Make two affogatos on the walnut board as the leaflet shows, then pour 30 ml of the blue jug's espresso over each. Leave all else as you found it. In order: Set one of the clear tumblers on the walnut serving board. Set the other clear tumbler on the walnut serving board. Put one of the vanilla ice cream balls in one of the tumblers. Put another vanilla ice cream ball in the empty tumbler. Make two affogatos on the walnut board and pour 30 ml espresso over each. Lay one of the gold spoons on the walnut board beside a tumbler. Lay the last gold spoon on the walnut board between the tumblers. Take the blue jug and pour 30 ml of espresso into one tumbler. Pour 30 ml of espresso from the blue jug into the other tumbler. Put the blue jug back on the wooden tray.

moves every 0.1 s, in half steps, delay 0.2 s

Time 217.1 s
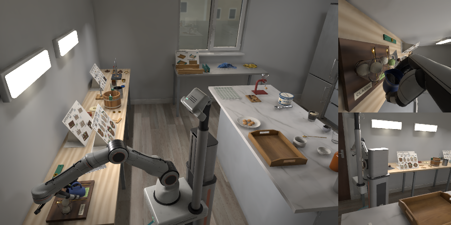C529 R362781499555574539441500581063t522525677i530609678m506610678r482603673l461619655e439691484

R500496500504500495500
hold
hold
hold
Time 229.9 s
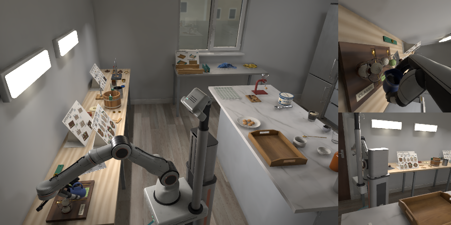C529 R362782500548581535441500581063t521525677i530609678m506610678r482603673l460618655e443685486

hold
hold
hold
hold
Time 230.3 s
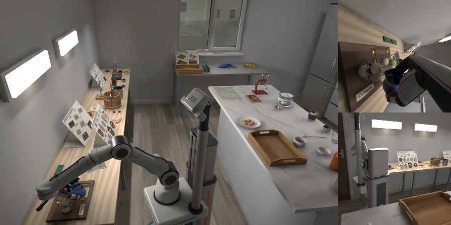C529 R362782500548581535441500581063t521525677i530609678m506610678r482603673l461617655e443685486

R499488517498500506500
R497480533494500508500
R496480557495500507500
R492490570
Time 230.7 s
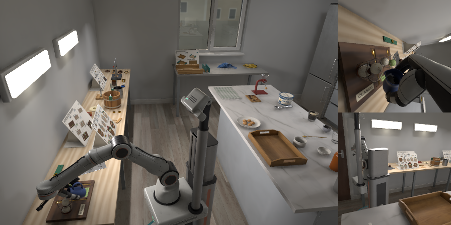C529 R362782501547581534441500581063t521525677i530609678m506610678r482603673l461617655e444684487

R491496579499500502500
R489496578
R491496572
R492498566
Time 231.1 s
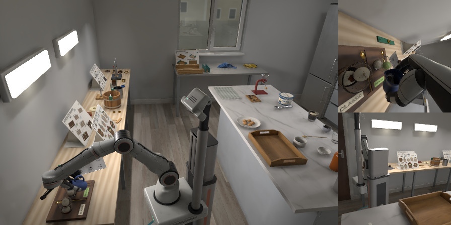C529 R360780515544584532441500581063t521525677i530609678m506610678r482603673l461617655e446681494

R494500560503500499500
R494502552
R496506531504500495500
R498510514507498494500
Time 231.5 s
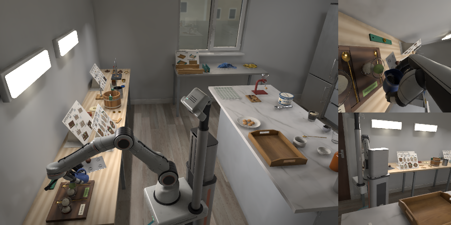C529 R358780530545583532441501581063t521525677i530609678m506610678r482603673l461617655e445680499

R500508504506498496500
hold
hold
hold
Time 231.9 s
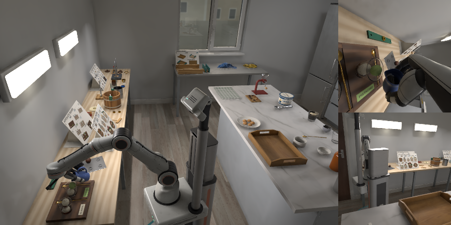C529 R357782535547581535441500581063t521525677i530609678m506610678r482603673l461617655e443682500

hold
hold
R503498499
hold
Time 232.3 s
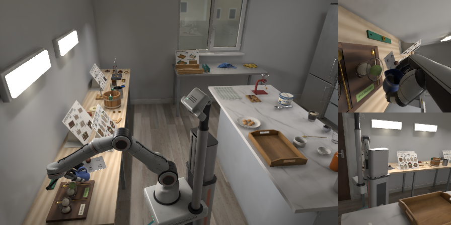C529 R357782535547581535441500581063t521525677i530609678m506610678r482603673l461617655e443682500

hold
R501496498
hold
hold
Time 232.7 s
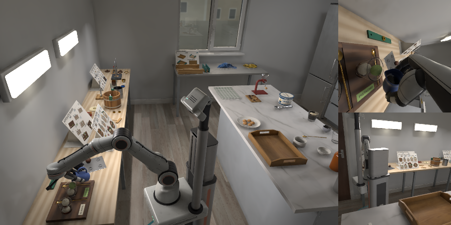C529 R358782534547581535441500581063t521525677i530609678m506610678r482603673l461617655e443682500

hold
hold
hold
hold
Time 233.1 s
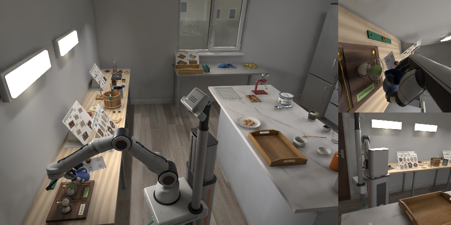C529 R357782534547581535441500581063t521525677i530609678m506610678r482603673l461617655e443683500

hold
hold
hold
hold
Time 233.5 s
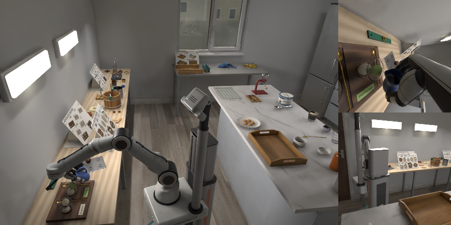C529 R357782534547581535441500581063t521525677i530609678m506610678r482603673l461617655e443683500

hold
hold
hold
hold
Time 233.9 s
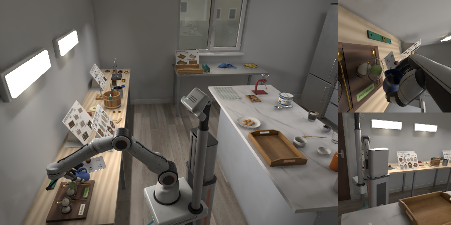C529 R357782534547581535441500581063t521525677i530609678m506610678r482603673l461617655e443683500

hold
hold
hold
hold
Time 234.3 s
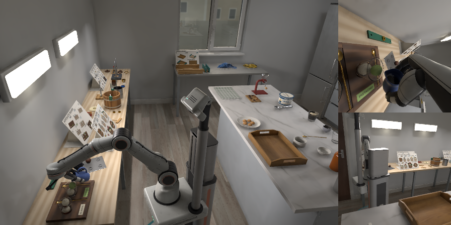C529 R357782534547581535441500581063t521525677i530609678m506610678r482603673l461617655e443683500

hold
hold
hold
hold
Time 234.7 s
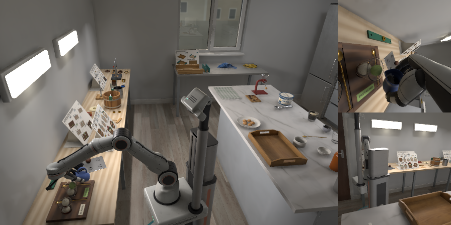C529 R357782534547581535441500581063t521525677i530609678m506610678r482603673l461617655e443683500

hold
R501494498505500493500
R499492497511502485500
R496492494511502483500
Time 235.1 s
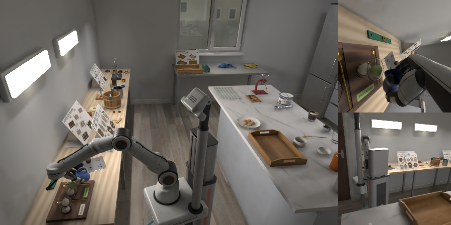C529 R357782534547581535441500581063t521525677i530609678m506610678r482603673l461617655e443683500

R497492497511500483500
R499490497511500483500
R497492497511500483500
R495492496511498485500
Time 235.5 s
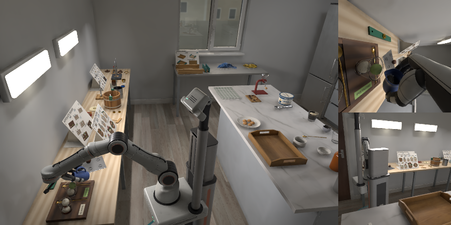C529 R357781534556572540441500581063t521525677i530609678m506610678r482603673l461617655e437689498

R497492497510498487500
R499492497509500489500
R499494497508500490500
R499496497506500492500
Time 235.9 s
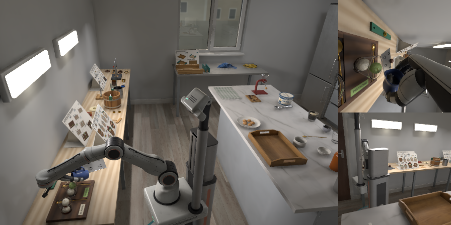C529 R357779533564562546441501581063t521525677i530609678m506610678r482603673l461617655e432695496

R501496498505500493500
hold
R502496501
hold
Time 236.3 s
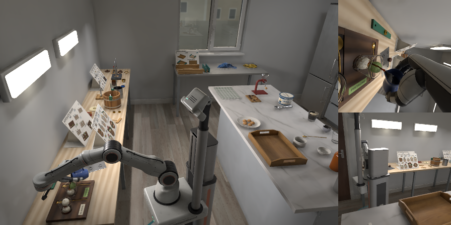C529 R356778533567556549441500581063t521525677i530609678m506610678r482603673l461617655e429699494

hold
hold
hold
hold
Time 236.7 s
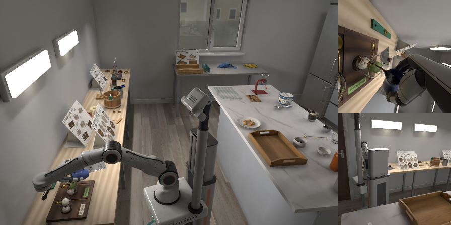C529 R356778533568555549441500581063t521525677i530609678m506610678r482603673l461617655e429699494

hold
hold
hold
hold
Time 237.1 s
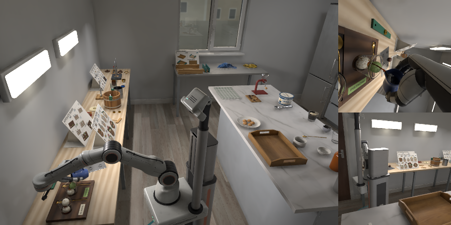C529 R356778533568555549441500581063t521525677i530609678m506610678r482603673l461617655e429699494

hold
hold
hold
hold
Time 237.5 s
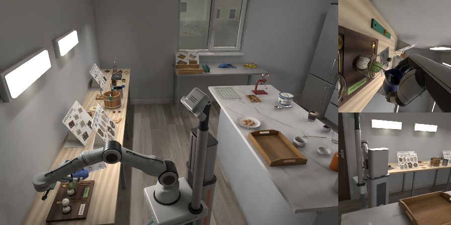C529 R356778533568555549441500581063t521525677i530609678m506610678r482603673l461617655e429699494

hold
R504498502496500505500
R506500502494500508500
R507502505491500511500
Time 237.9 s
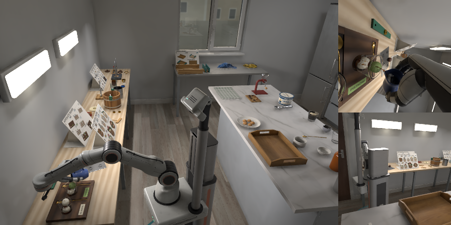C529 R356778533568555549441500581063t521525677i530609678m506610678r482603673l461617655e429699494

R505504504489500515500
R507502505489500517500
R507502503489500515500
R506500502491500511500
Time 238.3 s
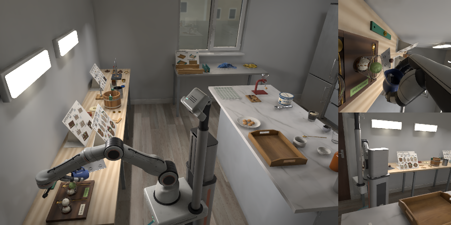C529 R357779533563563545441501581063t521525677i530609678m506610678r482603673l461617655e433694496

R504500500494500508500
hold
hold
hold
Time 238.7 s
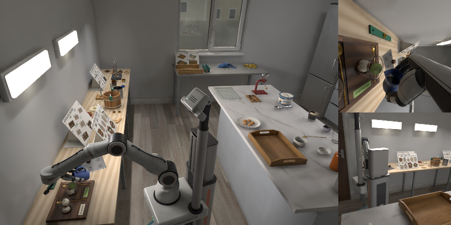C529 R357781534557571541441501581063t521525677i530609678m506610678r482603673l461617655e437689498

hold
hold
hold
hold
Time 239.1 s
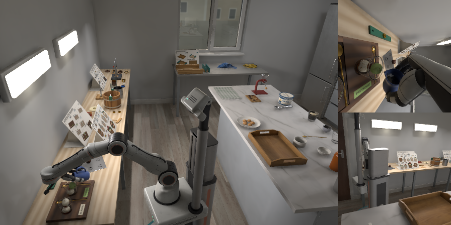C529 R357781534556572541441500581063t521525677i530609678m506610678r482603673l461617655e437688498

hold
hold
hold
hold
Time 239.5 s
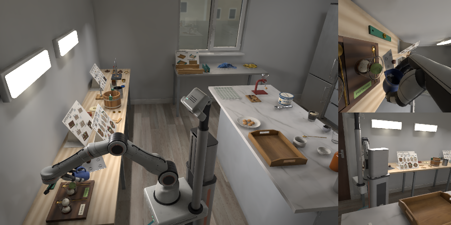C529 R357781534556572541441500581063t521525677i530609678m506610678r482603673l461617655e437689498

hold
hold
hold
hold
